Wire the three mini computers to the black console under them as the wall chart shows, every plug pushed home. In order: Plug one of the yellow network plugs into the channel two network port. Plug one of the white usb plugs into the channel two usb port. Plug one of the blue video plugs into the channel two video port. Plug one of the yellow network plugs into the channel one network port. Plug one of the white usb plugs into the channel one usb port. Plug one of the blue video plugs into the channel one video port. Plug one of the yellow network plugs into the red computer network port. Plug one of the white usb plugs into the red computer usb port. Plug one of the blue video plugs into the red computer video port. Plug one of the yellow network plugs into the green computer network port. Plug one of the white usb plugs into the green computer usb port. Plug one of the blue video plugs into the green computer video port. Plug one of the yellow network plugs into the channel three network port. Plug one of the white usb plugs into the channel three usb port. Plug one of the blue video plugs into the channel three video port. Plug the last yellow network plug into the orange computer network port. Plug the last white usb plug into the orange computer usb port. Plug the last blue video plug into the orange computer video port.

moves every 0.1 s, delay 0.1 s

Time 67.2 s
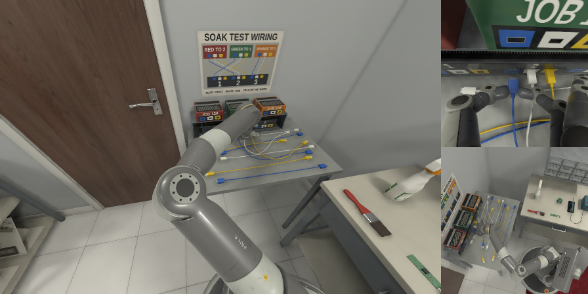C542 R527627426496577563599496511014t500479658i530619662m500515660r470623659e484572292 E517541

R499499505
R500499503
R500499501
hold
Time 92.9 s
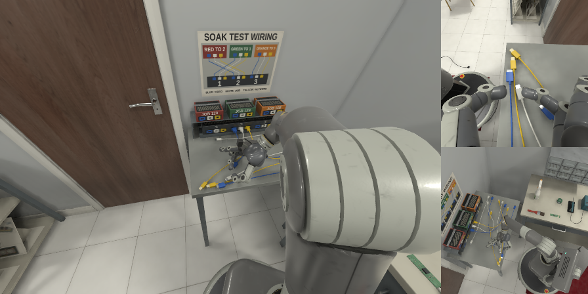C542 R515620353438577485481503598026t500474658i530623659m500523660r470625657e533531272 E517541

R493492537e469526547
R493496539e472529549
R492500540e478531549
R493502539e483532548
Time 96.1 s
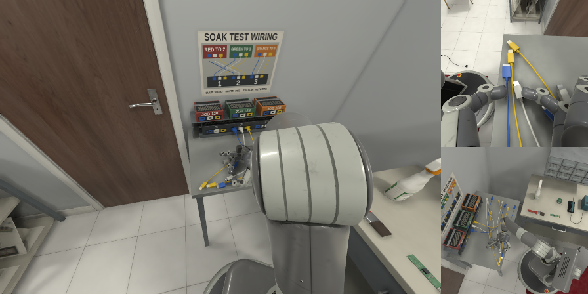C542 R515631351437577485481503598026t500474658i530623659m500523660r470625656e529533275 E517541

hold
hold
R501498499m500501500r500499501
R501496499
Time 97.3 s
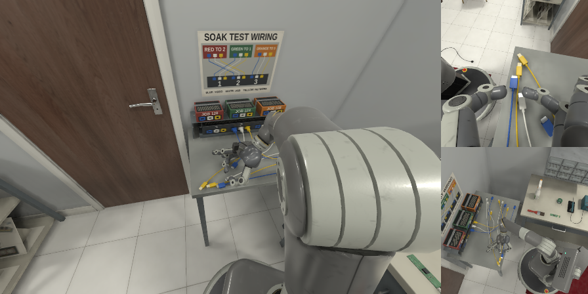C542 R510623345440577477464499593027t500474658i530623659m500524660r470624657e535529269 E517541

R480500493502488501500
R479502498502488502500r500501499e469514523
R479503503502489502500e467516527
R480504506502489502500e468518529
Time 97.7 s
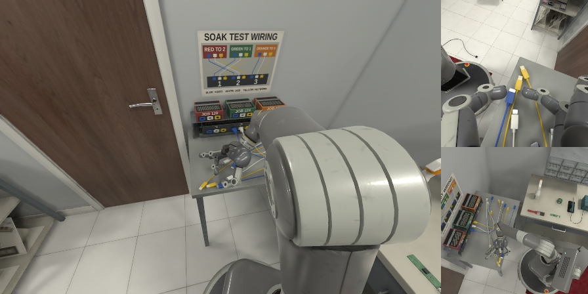C542 R501623344443577469447495585027t500474658i530623659m500524660r470625656e532530269 E517541

R483506508502489502500
R484507509502489502500
R488507508502491502500
R492507507502493501500
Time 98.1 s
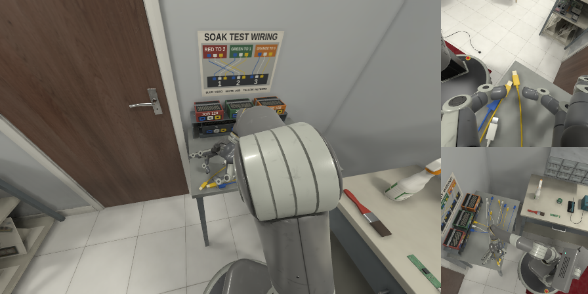C542 R493626348448576462433491574027t500474658i530623659m500524660r470625657e525535277 E517541

R496505504502495501500
R498503501
R500501499
R501500499500500500500
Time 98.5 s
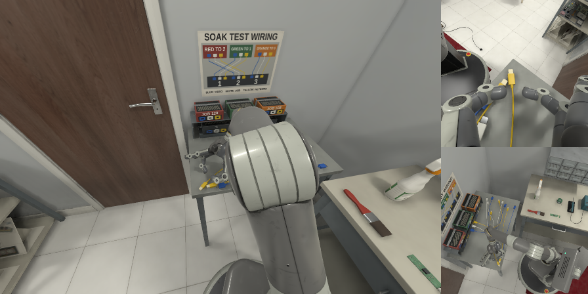C542 R491628350449576460429489570027t500474658i530623659m500524660r470625657e523537281 E517541

R501500499
hold
R500500497t500499500
R498501495
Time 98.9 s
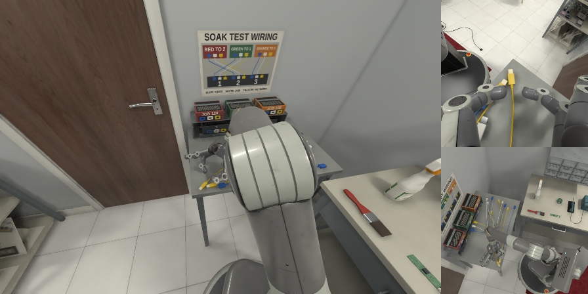C542 R491628350449576460429490570027t500474658i530623659m500524660r470625657e522537282 E517541

R495503491
R490506484501501500500
R486509479501502500500e483505497
R487511480
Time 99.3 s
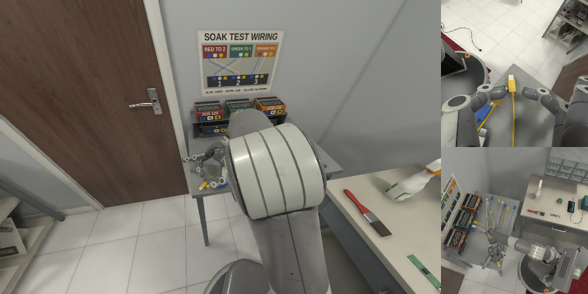C542 R487630345449576460430489570028t500473658i530623659m500524660r470625657e522536279 E517541

R490512486
R496509492500501500500
R500506497
R503503501
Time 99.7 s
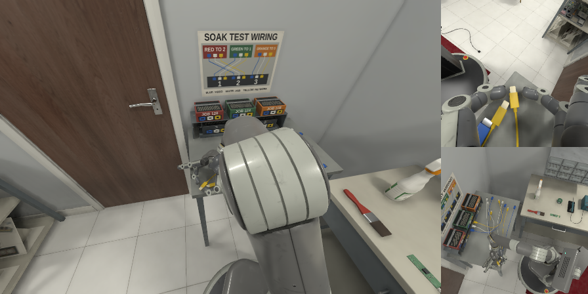C542 R483635340448576461431489571028t500473658i530623659m500524660r470625657e521535275 E517541

R505501504
R508500508
R509501510
R507503508
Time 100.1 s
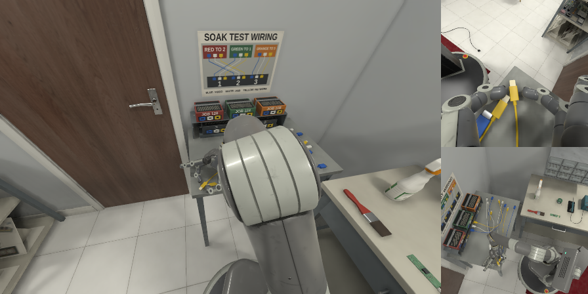C542 R486635344448576461431489571028t500473658i530623659m500524660r470625657e520536277 E517541

R504504503
R503504500
R501504498
R501504498
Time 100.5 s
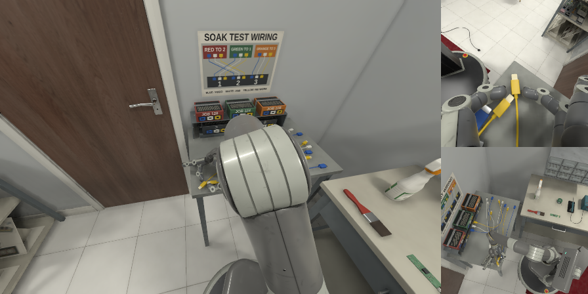C542 R487636345448576461431489571027t500474657i530623659m500524660r470625657e520538280 E517541

hold
Rt500499502
hold
Rt500503502i500502498m500496500
Rt500504501m500495500
Rm500495500
Rt500503501m500498500
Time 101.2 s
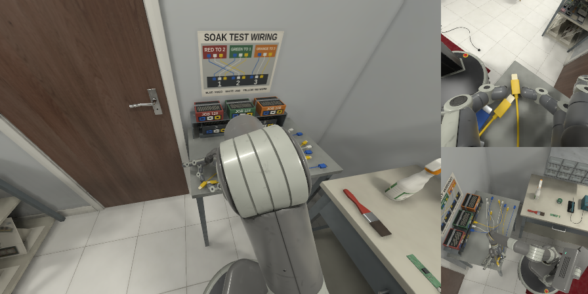C542 R487636345448576461431490571021t500476657i530622659m500521660r470625656e520538280 E517541

Rm500501500
Rt500502501
Rt500503501
Rt500503501
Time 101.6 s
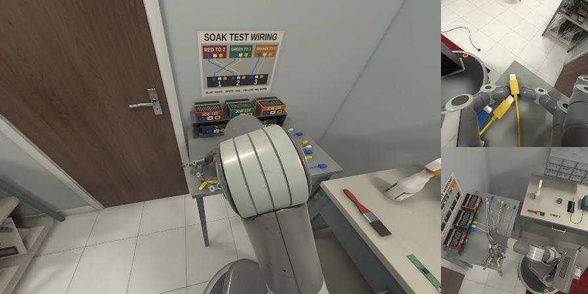C542 R487636345448576461431490571019t500479657i530622659m500521660r470625656e520538280 E517541

Rt500503501
Rt500503501
hold
Rt500502501
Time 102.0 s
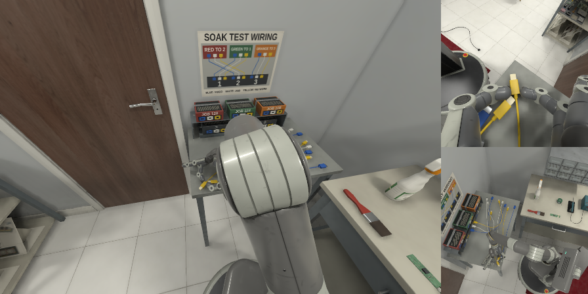C542 R487636345448576461431489571016t500482657i530622659m500521660r470625656e520538280 E517541

Rt500502501
Rt500501499i500502498m500493497r500498502
Rt500507496i500499501m500482491r500493506
Rt500513491i500495504m500473483
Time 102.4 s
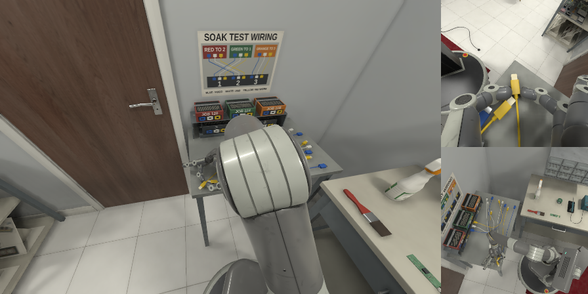C542 R487637345448576461431489571013t500484657i530622660m500519659r470625657e520538280 E517541

Rt500516490i500492506m500474483r500493506
Rt500517490i500491507m500474485r500493506
Ri500492506r500492506
R500503498i500492505
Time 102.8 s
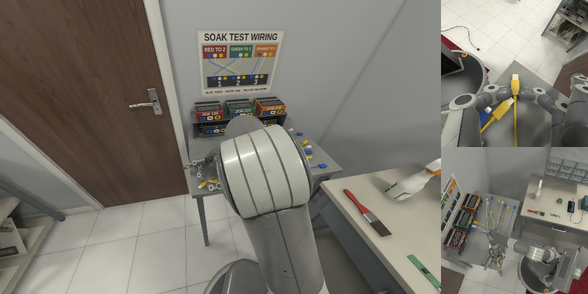C542 R487636345448576462431488571010t500484657i530613666m500517658r470622659e520537280 E517541

Rt500517489i500496503r500492506
Ri500496502
Ri500510493r500506494
Ri500511492r500511490
Ri500513490r500511490
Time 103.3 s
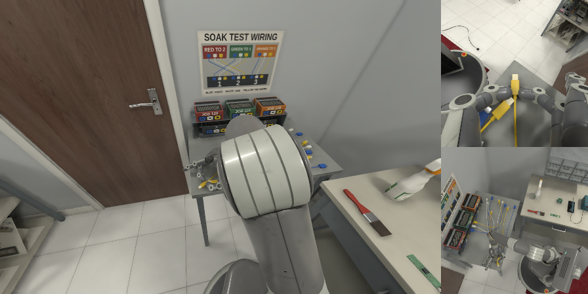C542 R487636346448576462431488571010t500484657i530608670m500517659r470621659e520537280 E517541

Ri500508493
Ri500506495r500498502
Ri500506494r500496504
Ri500506494r500495505
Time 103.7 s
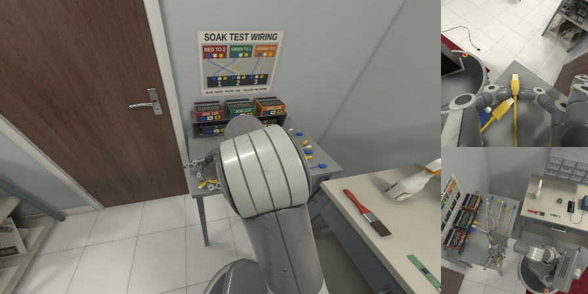C542 R487636345448576461431489571010t500484657i530619662m500517659r470631650e520538280 E517541

hold
hold
hold
R500501498
R500498498
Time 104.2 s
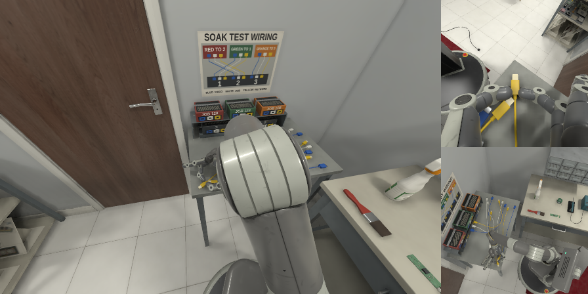C542 R487636345448576461431489571010t500484657i530620661m500517659r470627655e520538280 E517541

R501492498500502500500
R503484497500506500500e492504502
R506478497500510500500
R507476497500512500500
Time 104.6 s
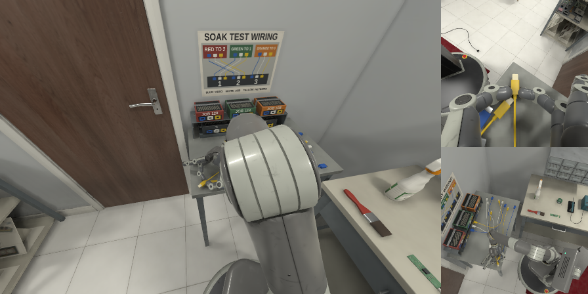C542 R487633345447576463434490574010t500484657i530620661m500517659r470627655e521536277 E517541

R509474497500515500500
R512474497500516500500
R514474497501516500500
R515474498500517499500
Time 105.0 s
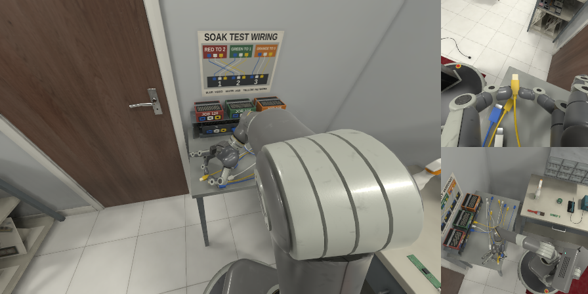C542 R491622345440576475452490587010t500484657i530620661m500517659r470627655e531530267 E517541

R516475499500517499500
R517476501500516500500
R517480506500516500500
R516485511500517500500
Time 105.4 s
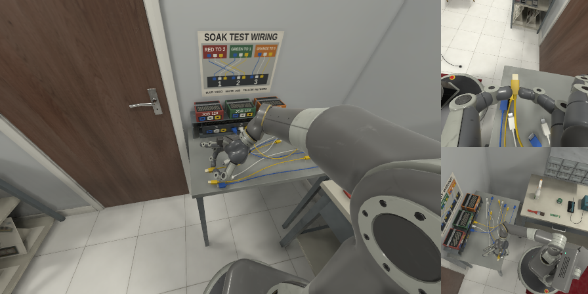C542 R497612346436576491476491597010t500484657i530620661m500517659r470627655e551525255 E517541

R515491515500517499500
R513495518500517499500
R510498520500517500500
R509501522500518500500
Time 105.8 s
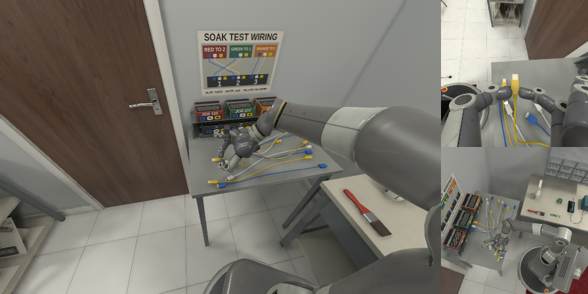C542 R504607355436577508501491600010t500484657i530620661m500517659r470627655e561525251 E517541

R507503522500518499500
R506504522500517499500
R505505523501517500500
R504506524501517500500e448503519
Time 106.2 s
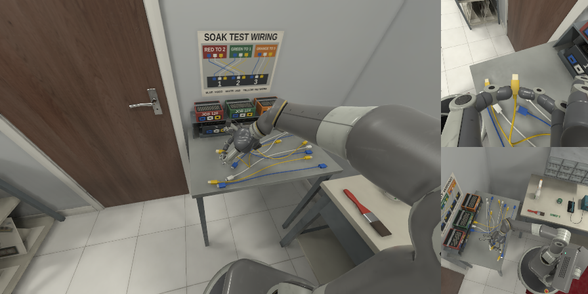C542 R507608367441577523527492596010t500484657i530620661m500517659r470627655e557525252 E517541

R504507523501517500500e442505520
R502507523501518499500e438507519
R502507523501518499500e433510519
R502508523501518500500e430514522
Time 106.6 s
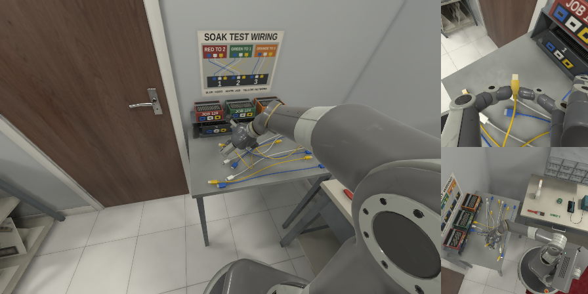C542 R509612380449577538552493585010t500484657i530620661m500517659r470627655e546525256 E517541

R502509524501518500500e432518523
R502509524501517499500
R502509524501517499500
R501510524501517500500
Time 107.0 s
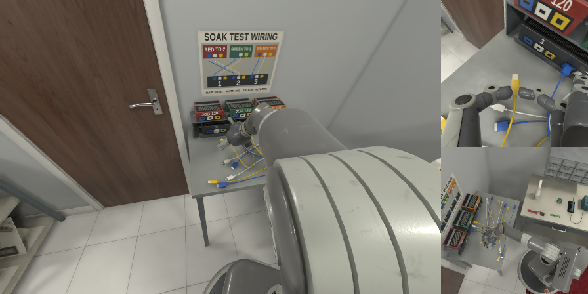C542 R510616392461578549572493569010t500484657i530620661m500517659r470627655e527529261 E517541

R501510523501517500500
R501510524501518499500
R500510524501517500500
R500510524501517500500
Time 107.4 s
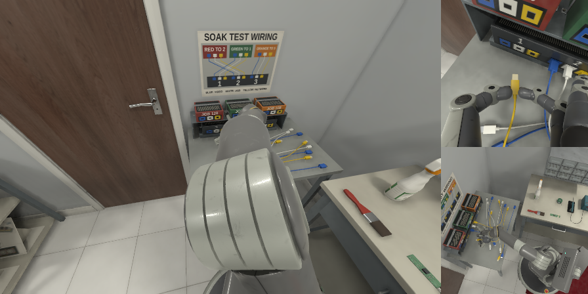C542 R511621404475578558588493547010t500484657i530620661m500517659r470627655e511537268 E517541

R501509522501516500500e450545528
R499508520501514499500e455545527
R499507517501512499500
R500505512501509500500
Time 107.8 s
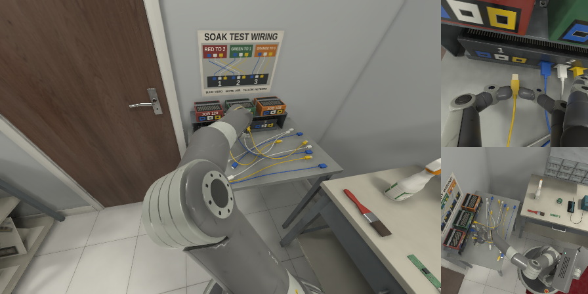C542 R511625416491578562597493522010t500484657i530620661m500517659r470627655e493552276 E517541

R500502507501506500500
R500500503501503500500
R500500500501501500500
hold
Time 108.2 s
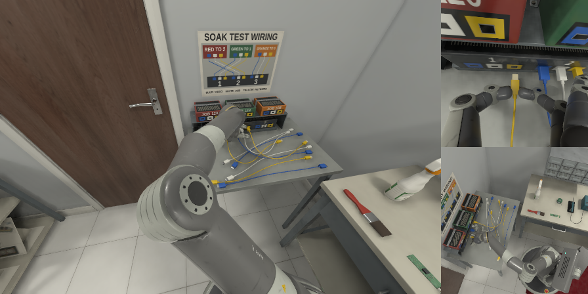C542 R511627420496578563599493514010t500484657i530620661m500517659r470627655e490556278 E517541

hold
R501498498501500500500
hold
R501499499
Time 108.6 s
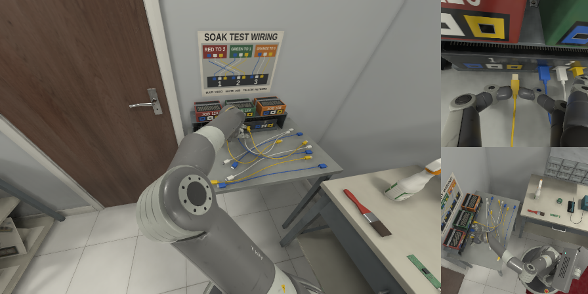C542 R511627420496577563599493514010t500484657i530620661m500517659r470627655e489556278 E517541

R500499501
R499499503
R499499505
R498499506
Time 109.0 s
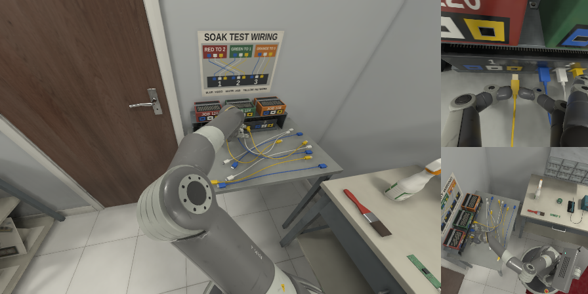C542 R511627421497577563599493514010t500484657i530620661m500517659r470627655e489557279 E517541

R498499506
R499499505501501500500
R500498504
R500498502
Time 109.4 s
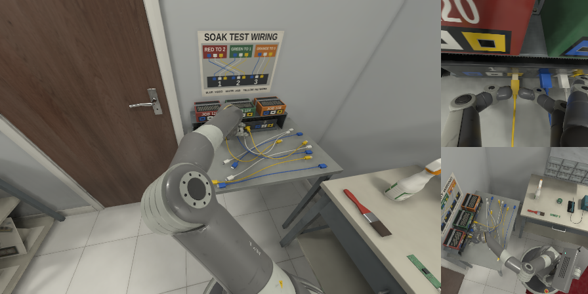C542 R510627424497577564599493513010t500484657i530620661m500517659r470627655e489559282 E517541

hold
R501499500
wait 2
R501499502
R500499504
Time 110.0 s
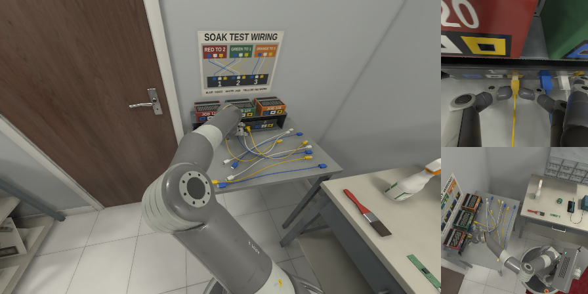C542 R510627425497577564599493513010t500484657i530620661m500517659r470627655e489559282 E517541

R500499505
R500500506
R500500507
R500500506i500506494
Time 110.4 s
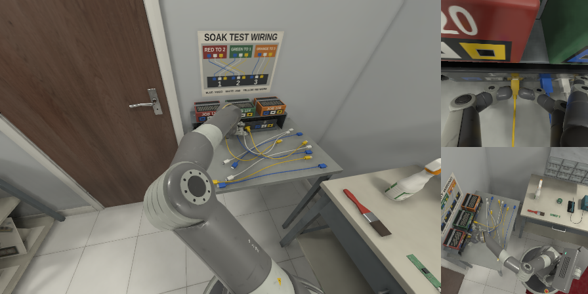C542 R509627427497577564599493513010t500484657i530620661m500517659r470627655e489560284 E517541

Ri500506494
hold
Ri500506494
Ri500506494
Rt500513492i500502499m500480489
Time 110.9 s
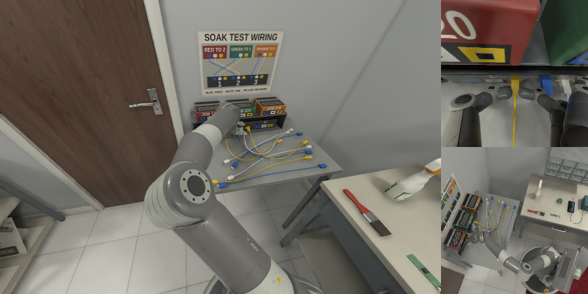C542 R509627428497577564599493512010t500484657i530622660m500517659r470627655e488561285 E517541

Rt500505498m500492497
R501500503t500499500i500499501m500500501
R501500501t500498500i500497503m500502500
R501499499t500496500m500503500
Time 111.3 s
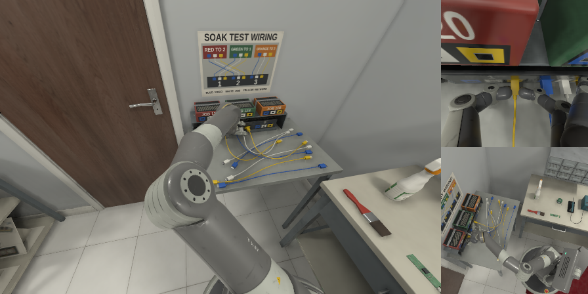C542 R509627428497577564599493512012t500483657i530623659m500518659r470627655e489561285 E517541

Ri500498501
R500499498t500497500i500498502m500502500
R500499498i500499501m500499500
Rt500499500m500499500
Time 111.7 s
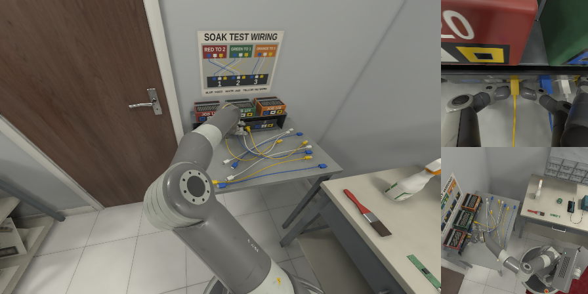C542 R509627427498577564599493512018t500480657i530622659m500521659r470627655e488560284 E517541

Ri500498502
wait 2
R501497498i500497502
R501494497
R501490495500498500500i500499500
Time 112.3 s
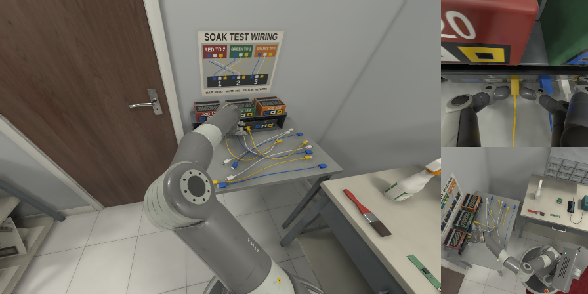C542 R509627427497577564599493512018t500479657i530621660m500520659r470627655e489560284 E517541

R502486492500496500500i500503497
R504482487500493499500i500500499
R505480482500490499500t500498501i500502499m500501501r500499501
R505479479500487500500i500503498
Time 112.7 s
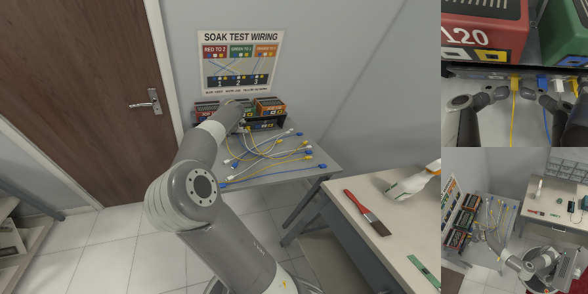C542 R510621424494577563598493518017t500479657i530621659m500520659r470627655e492555280 E517541

R505479477500484500500r500499501e519485499
R505479477500484500500r500499501
R505480477500484500500i500501499
R505480476500483500500
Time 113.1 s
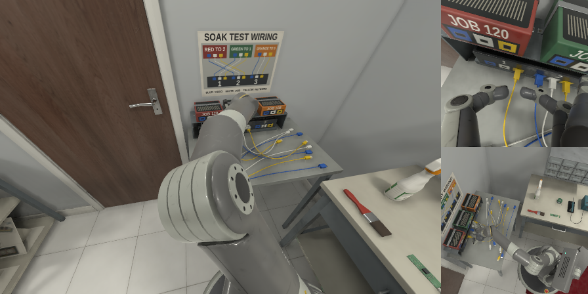C542 R511612415481577561591492540020t500477657i530624658m500520660r470625656e505542273 E517541

R506479476500483500500
R505479476500484500500
R505479477500484500500
R505478476500484500500
